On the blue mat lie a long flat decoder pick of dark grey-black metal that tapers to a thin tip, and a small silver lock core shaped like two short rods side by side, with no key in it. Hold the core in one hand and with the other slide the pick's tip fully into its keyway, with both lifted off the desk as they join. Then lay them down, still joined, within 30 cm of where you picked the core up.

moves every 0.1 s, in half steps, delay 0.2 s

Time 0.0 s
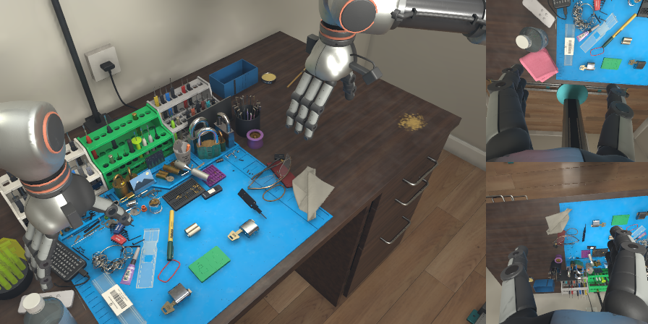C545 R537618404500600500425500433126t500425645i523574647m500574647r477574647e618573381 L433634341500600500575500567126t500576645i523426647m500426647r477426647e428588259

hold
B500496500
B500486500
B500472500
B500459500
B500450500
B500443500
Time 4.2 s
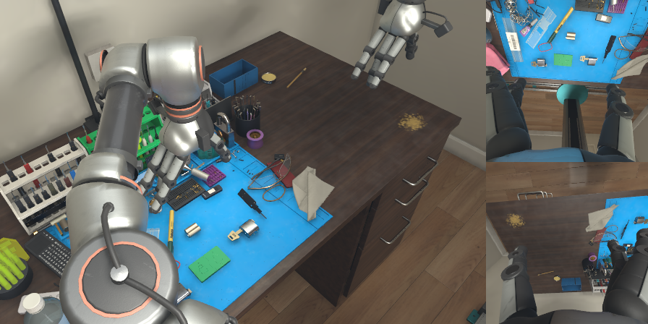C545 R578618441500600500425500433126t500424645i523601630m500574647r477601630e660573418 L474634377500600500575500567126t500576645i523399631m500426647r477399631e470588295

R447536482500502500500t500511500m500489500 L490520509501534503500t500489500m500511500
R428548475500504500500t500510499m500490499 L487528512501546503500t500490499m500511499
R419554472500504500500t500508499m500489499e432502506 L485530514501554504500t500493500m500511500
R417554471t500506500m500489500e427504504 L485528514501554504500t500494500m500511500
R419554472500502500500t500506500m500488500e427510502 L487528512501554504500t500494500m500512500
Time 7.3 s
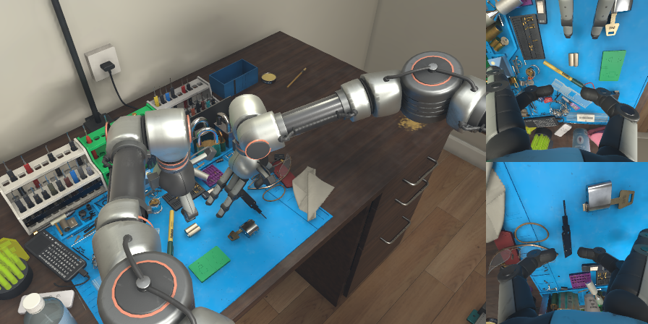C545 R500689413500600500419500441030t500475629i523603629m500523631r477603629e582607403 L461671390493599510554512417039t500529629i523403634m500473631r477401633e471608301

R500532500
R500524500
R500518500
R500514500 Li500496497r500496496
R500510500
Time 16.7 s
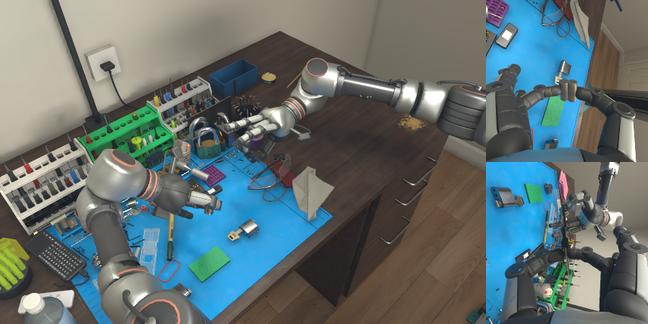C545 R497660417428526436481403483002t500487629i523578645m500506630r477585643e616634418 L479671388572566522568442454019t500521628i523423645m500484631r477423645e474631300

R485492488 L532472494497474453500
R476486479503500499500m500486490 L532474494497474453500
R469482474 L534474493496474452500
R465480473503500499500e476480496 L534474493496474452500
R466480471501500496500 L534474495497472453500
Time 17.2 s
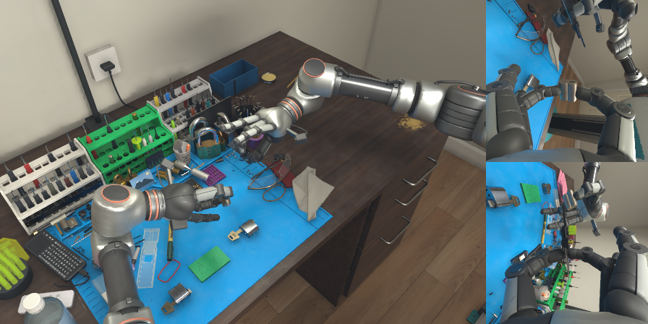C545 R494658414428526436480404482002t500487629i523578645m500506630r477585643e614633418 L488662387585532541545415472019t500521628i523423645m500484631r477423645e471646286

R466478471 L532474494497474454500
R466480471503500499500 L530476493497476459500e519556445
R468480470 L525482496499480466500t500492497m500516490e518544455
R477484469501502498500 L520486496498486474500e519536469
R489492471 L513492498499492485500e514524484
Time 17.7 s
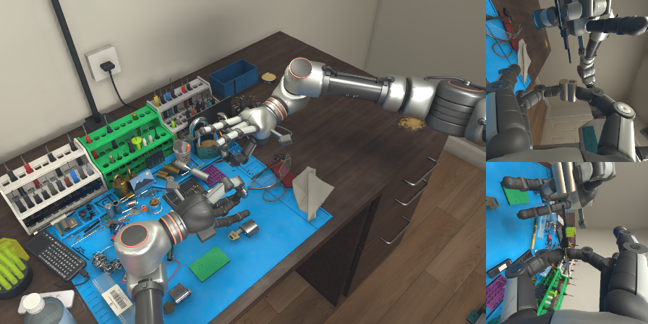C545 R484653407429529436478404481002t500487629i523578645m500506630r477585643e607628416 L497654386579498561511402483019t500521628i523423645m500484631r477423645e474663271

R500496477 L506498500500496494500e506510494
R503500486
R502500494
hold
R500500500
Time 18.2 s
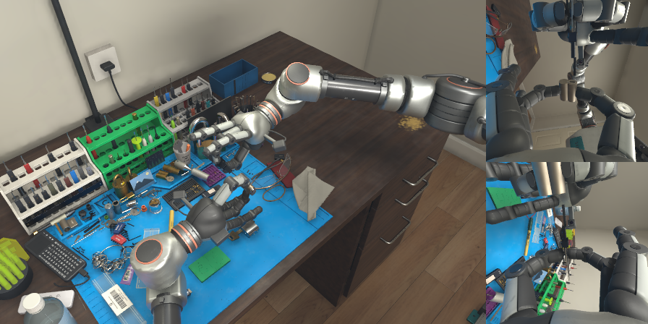C545 R482651400428530437477405481002t500487629i523578645m500506630r477585643e606627416 L499652386574489567499401484019t500521628i523423645m500484631r477423645e477668266

hold
hold
hold
R502500494501496503500
R505502491502494505500
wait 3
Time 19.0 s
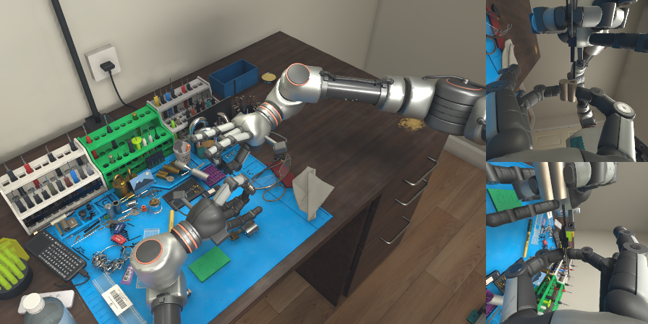C545 R482651399429529436480404479002t500487629i523578645m500506630r477585643e606628416 L499652386574489567500401484019t500521628i523423645m500484631r477423645e477668266

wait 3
Rt500507496m500487491
hold
hold
R501498496
R504498495
hold
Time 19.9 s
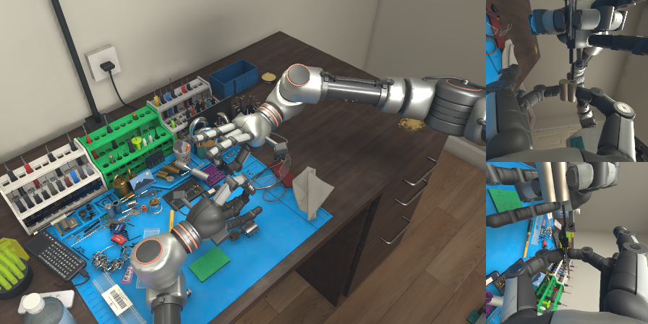C545 R482651398429529435480404479002t500487628i523578645m500506630r477585642e606628416 L499652386574489567500401484019t500521628i523422645m500484631r477423645e477668266

hold
R500500500
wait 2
R501500503
hold
R499502502 Lt500493498m500517489
hold
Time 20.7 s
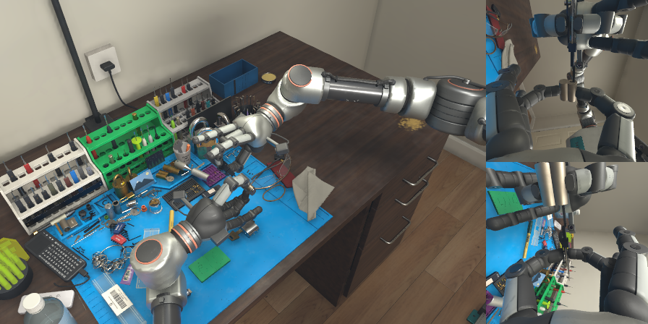C545 R483651398429529435480404479002t500487628i523578645m500506630r477585642e607628416 L499652386574489567500401484019t500521628i523422645m500484631r477423645e477668266

hold
hold
hold
R503500499
hold
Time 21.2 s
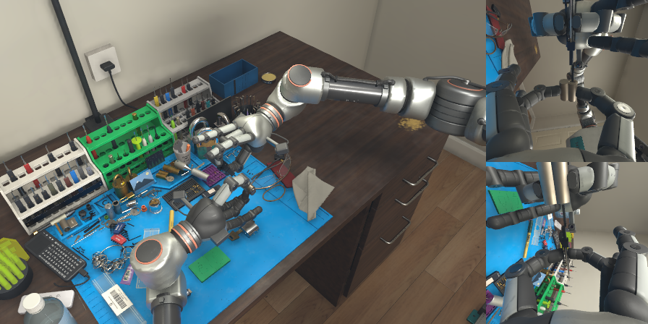C545 R483651398429529435480404479002t500487628i523578645m500506630r477585642e607628416 L499652386574489567500401484019t500521629i523423645m500484631r477423645e477668266

hold
hold
R498498499
hold
R498498499
hold
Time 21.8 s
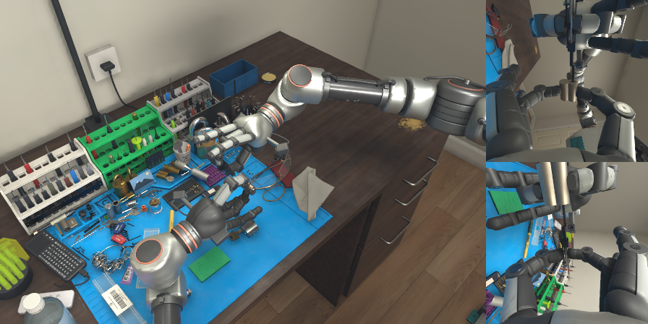C545 R483651398429529435480404479002t500487628i523578645m500506630r477585642e607628416 L499652386574489567500401484020t500521629i523423645m500484631r477423645e477668266

hold
hold
hold
R501502503
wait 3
R501498498
R499498496
hold
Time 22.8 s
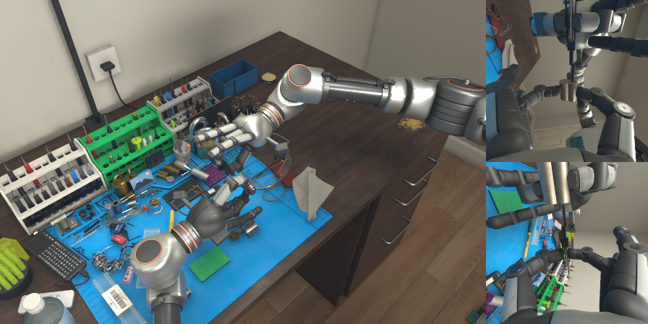C545 R483651398429529435480404479002t500487628i523578645m500506630r477586642e607628416 L499652386574489567500401484020t500521629i523422645m500484631r477423645e477668266

R500500500
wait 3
R501502503
hold
R499500502
hold
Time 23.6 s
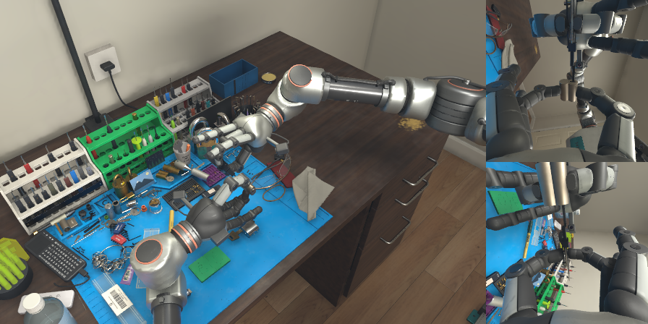C545 R483651398429529435480404479002t500487628i523578645m500506630r477586642e607628416 L499652386574489567500401484020t500521629i523422645m500484631r477423645e477668266

hold
R503500497
R505500493
R504500495
hold
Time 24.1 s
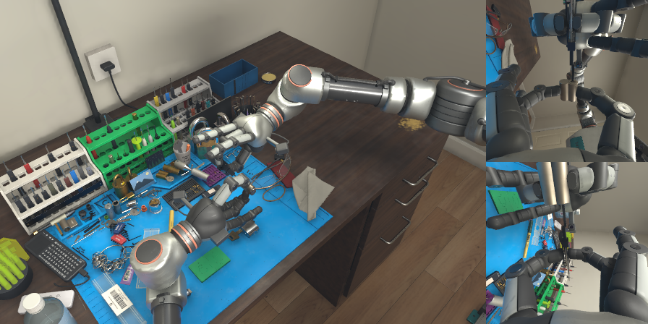C545 R483651398429529435480404479002t500487628i523578645m500506630r477586642e607628416 L499652386574489567500401484020t500521629i523422645m500484631r477423645e477668266

hold
R500500500
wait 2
R505500493
R510500489e514492507
R513500488
R512498489
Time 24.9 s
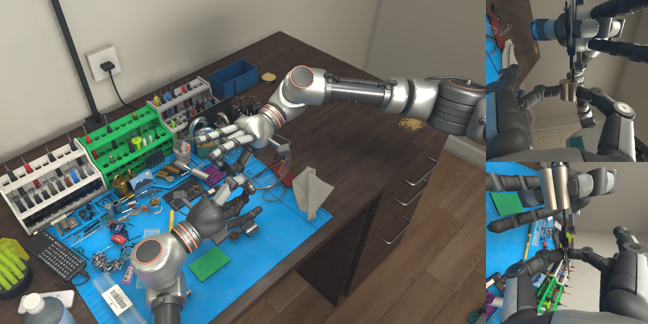C545 R484651397429529435480404479002t500487628i523578645m500506630r477586642e609628417 L499652386574489567500401484020t500521629i523422645m500484631r477423645e477668266

R510500491
R507500492
R506498494t500508495m500487492
R506498496
R506500496 Lt500491496m500516490
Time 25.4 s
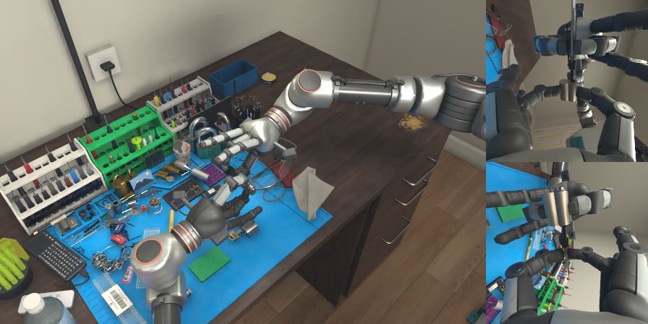C545 R487651394429529435480404479002t500487628i523578645m500506630r477586642e612627418 L499652386574489567500401484020t500521629i523422645m500484631r477423645e477668266

R504500495
hold
hold
R501500498
R497500501
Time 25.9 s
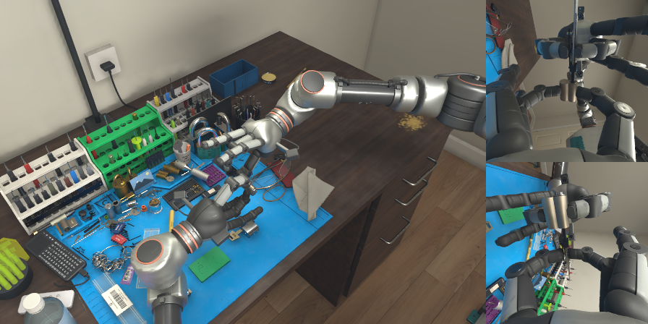C545 R488650393429529435480404479002t500487628i523578645m500507630r477586642e613627419 L500652385574489567500401484019t500521629i523423645m500484631r477423645e477668266

hold
hold
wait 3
Lt500496499m500509496
Lt500501500m500501500
Lm500499500
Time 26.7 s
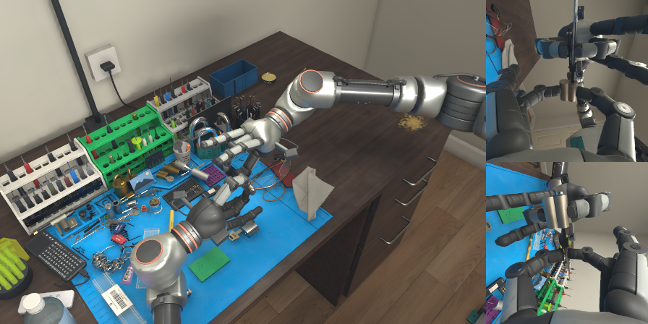C545 R487650394429529435480404479002t500487628i523578645m500507630r477586642e613627419 L499652386574489567500401484019t500521629i523423645m500484631r477423645e477668266

Lt500502500m500498500
Lt500502499m500498499
Lt500503499i500498499m500497499r500498499
Lt500508500i500489494m500490499r500489494
Lt500508501i500486492m500486499r500483491
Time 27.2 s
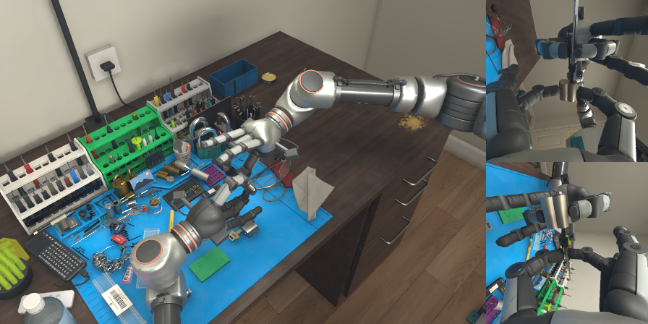C545 R487650394429529435480404479001t500487628i523578645m500507630r477586642e613627419 L499652386574489567500401484024t500524629i523422645m500482631r477422645e477668266

Lt500505500i500482490m500491500r500485491
Li500488493m500496500r500486491
Lt500501500i500491494r500490493
Li500495495m500501500
L499500497i500496496r500497497
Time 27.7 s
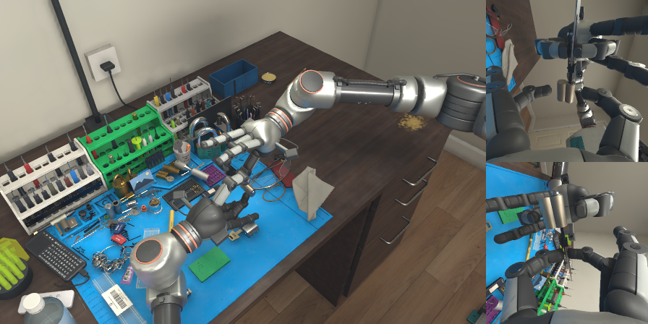C545 R487650394429529435480404479001t500487628i523578645m500507630r477586642e613627419 L499652386574489567500401484043t500530628i523402633m500470630r477402633e477668266

L496500494i500496496
R503506503504500495500 L486498487i500498498r500497497
R507516511512502485500 L475496474497500503500
R509528518521504476500 L467484461490500509500
R512538525529504466500e490434505 L463464447483500518500i500495495
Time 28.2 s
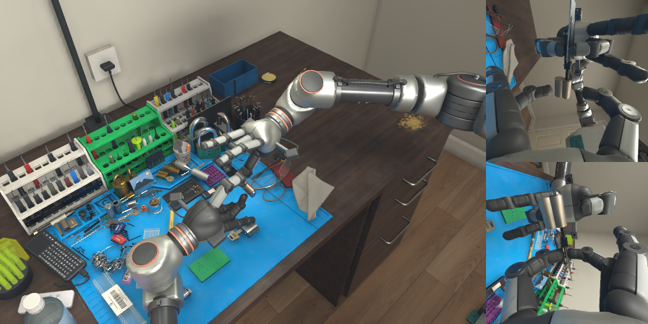C545 R488652394430532436477405477001t500487628i523578645m500507630r477586642e613627419 L497652383574489567500401484043t500531629i523402633m500471630r477400632e477668265

R515542531531504460500e479426499 L465450435477498524500
R515544531533506459500 L471448431471498528500
R515546531533506459500 L477450431471500528500
R515548531534506457500t500507497m500486491 L482454437474500525500
R514550532534506457500e446454473 L486462449480500521500
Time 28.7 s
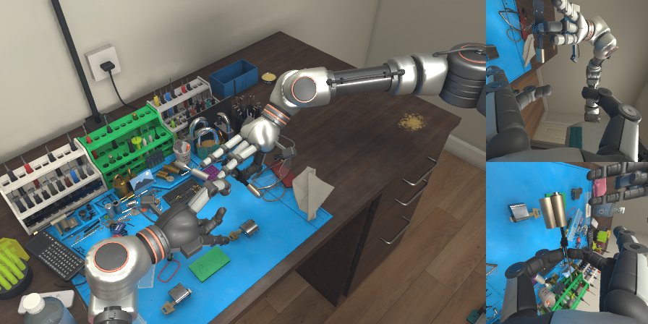C545 R492664402445569453447428456001t500487628i523578645m500507630r477587642e609611419 L488642367572517568520402504043t500531629i523402633m500471630r477400631e464651250

R512550532533504459500e438462466 L490472461484500516500
R513556530533504461500 L494484475490500509500
R512564527532504462500 L497492490496500505500
R510570520525504471500
R503570510512502483500
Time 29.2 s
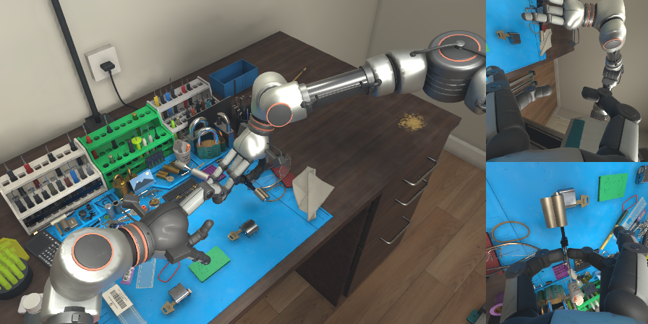C545 R496679411475595481424469442002t500487628i523578645m500506630r477587642e595602412 L485634356567537564534408519043t500531629i523402633m500471630r477400631e457636239

R501560503505500493500
R501546498e486520491
R501532498
R501526498
R501522498
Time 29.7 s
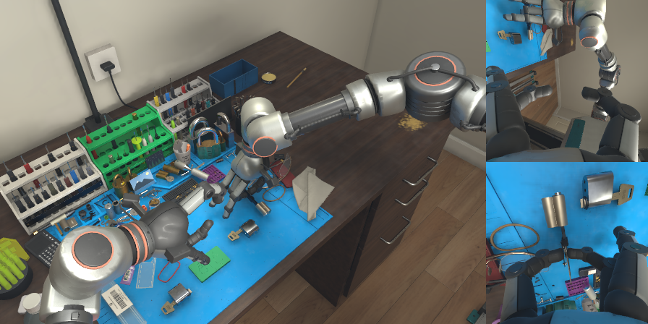C545 R498695414486598489421482441002t500487628i523578645m500506630r477587642e586608406 L485634356567538564534408519043t500531629i523402633m500471630r477400631e457635240

R500516500
R500510500
R500508500
hold
hold
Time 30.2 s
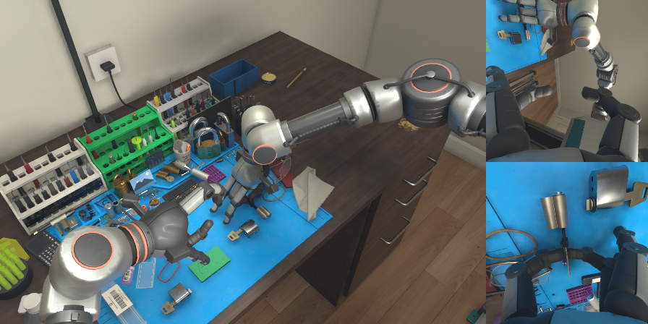C545 R498699414486598489421482441002t500487628i523578645m500506630r477587642e585612405 L485634356567538564534408519043t500531629i523402633m500471630r477400631e457635240

hold
R500504500t500503499m500493496r500501499
Rt500500501m500499500r500501500
Rt500499500m500501500
Rt500498500m500501499r500501499
Rt500497500m500501499
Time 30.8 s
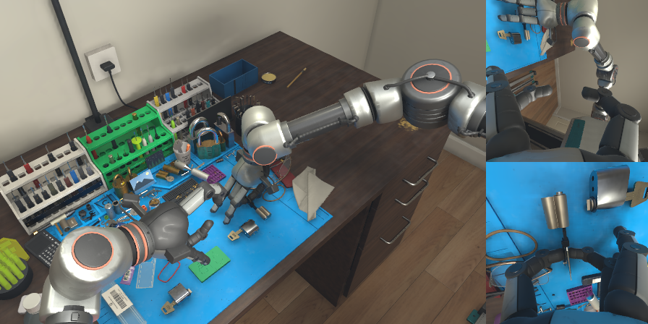C545 R498699414486598489421483441003t500487628i523578645m500508631r477586642e585612405 L485634356567538564534408519043t500531629i523402633m500471630r477400631e457635240

Rt500496500i500502499m500502499
Rt500488503i500511494m500511500r500507495
Rt500485502i500514492m500513500r500512492
Rt500485502i500514492m500509500r500512491
Rt500486503i500512492r500510492
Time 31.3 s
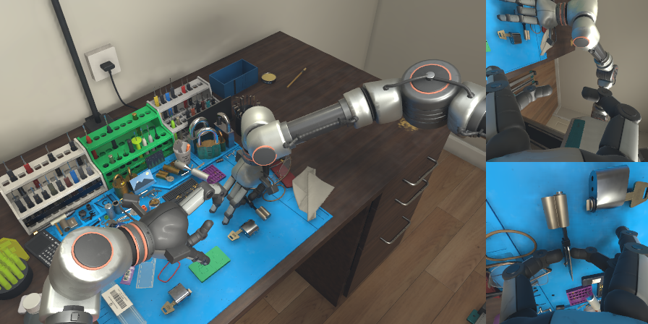C545 R497699414486598489421482441014t500483627i523583642m500515630r477589640e585612405 L485634356567538564534408519043t500531629i523402633m500471630r477400631e457635240

Rt500488503i500510493r500506495
Ri500508493
R501502503t500492504i500506495r500502498
R501496503r500501499
R504474501t500495504
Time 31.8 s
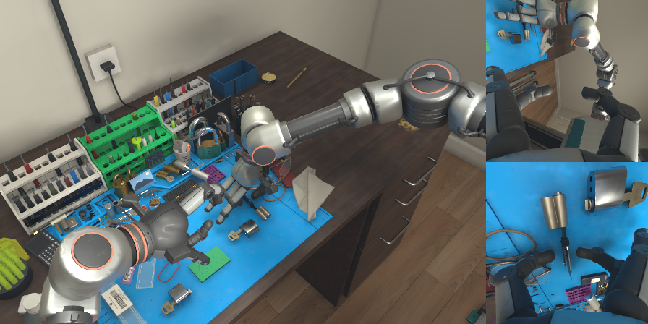C545 R497699413486598490421483441030t500473627i523600631m500521630r477602630e584612405 L485634356567538564534408519043t500531629i523402633m500471630r477400631e457635239

R504442501t500498503
R507418498t500505500e517444512
R515414494t500509498
R524418491t500509498
R533422490
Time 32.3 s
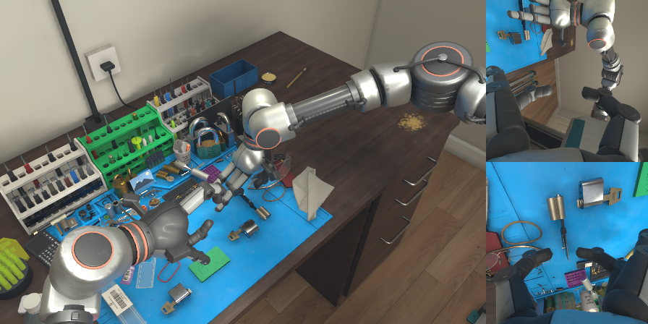C545 R499686413486598490421482441033t500470631i523603629m500521630r477602629e587604407 L485634356567538564534408519043t500531629i523402633m500471630r477400631e457635240

R530442492e533454514
R514472496
hold
R498502499
hold
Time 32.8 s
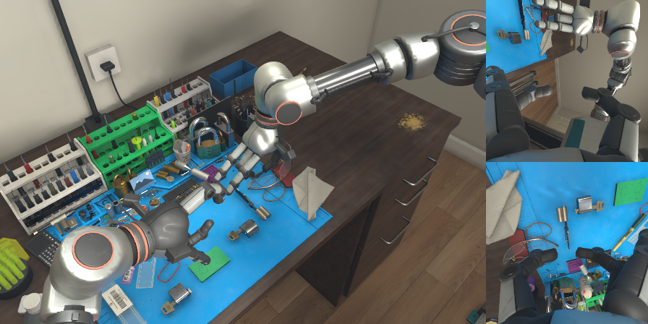C545 R505671412486598490421482441026t500477629i523603629m500521630r477602629e596592411 L486634356567538564534408519043t500531629i523402633m500471630r477400631e457635240

hold
hold
hold
hold
hold
